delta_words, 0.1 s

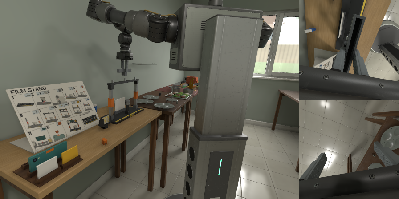R 475 48 1370, 0 100 0, -99 0 -13, 110. L -174 77 1193, -1 100 0, 90 1 -44, 19. Camera 417, 1 23 97, 100 -4 0

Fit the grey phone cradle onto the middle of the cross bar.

R left 1 L right 7 down 8 tipaway 0 close 19
